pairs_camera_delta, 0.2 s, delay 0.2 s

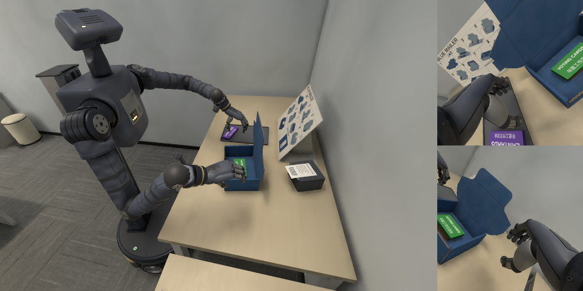R 49 123 694, 49 56 67, 78 -62 -4, 42, tips 14 18 124, 21 75 125, 4 75 125, -13 75 122, -27 77 109. L 99 -86 1084, 6 79 61, -98 -8 20, 65, tips 15 -7 124, 21 -87 126, 4 -87 126, -13 -87 122, -27 -90 109. Base. Camera 721, -6 -78 -62

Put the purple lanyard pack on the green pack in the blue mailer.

R: position x=+0 y=+0 z=+0 rotation rx=-0.1 ry=+0.0 rz=+0.0 grip=-1 thumb thumb_x=+0 thumb_y=+0 thumb_z=+0 index index_x=-1 index_y=+1 index_z=+0 middle middle_x=+0 middle_y=+0 middle_z=+0 | L: position x=-14 y=-48 z=+106 rotation rx=+0.8 ry=+10.6 rz=+8.4 grip=-1 thumb thumb_x=+0 thumb_y=+0 thumb_z=+0 index index_x=+0 index_y=+0 index_z=+0 middle middle_x=+0 middle_y=+0 middle_z=+0 ring ring_x=+0 ring_y=-1 ring_z=+0 | base forward=+0 left=+0 turn_left=+0.0
